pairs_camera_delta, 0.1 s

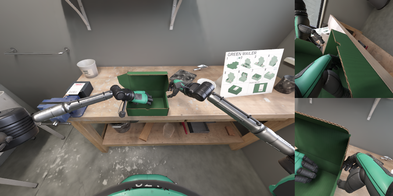R 126 -33 588, -41 45 79, -1 -87 49, 34, tips 15 22 124, 20 72 125, 4 71 126, -12 72 122, -27 74 109. L -32 36 643, 2 27 96, -100 4 1, 76, tips 15 -1 125, 21 -92 125, 4 -92 125, -13 -92 122, -28 -94 107. Base. Head 0 43. Camera 503, 0 -70 -71

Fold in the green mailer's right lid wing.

R: position x=-12 y=-1 z=+4 rotation rx=+6.0 ry=+6.2 rz=-2.9 grip=-2 thumb thumb_x=+0 thumb_y=+0 thumb_z=+0 index index_x=+0 index_y=-5 index_z=-1 middle middle_x=+0 middle_y=+0 middle_z=+0 ring ring_x=+0 ring_y=+1 ring_z=+0 little little_x=+0 little_y=+0 little_z=+0 | L: position x=-5 y=+14 z=+13 rotation rx=-1.1 ry=-0.8 rz=+0.9 grip=-15 thumb thumb_x=+8 thumb_y=-9 thumb_z=+1 index index_x=+4 index_y=+10 index_z=+1 middle middle_x=+0 middle_y=+1 middle_z=+0 ring ring_x=+0 ring_y=+0 ring_z=+0 little little_x=+0 little_y=+0 little_z=+1 | base forward=+0 left=+0 turn_left=+0.0
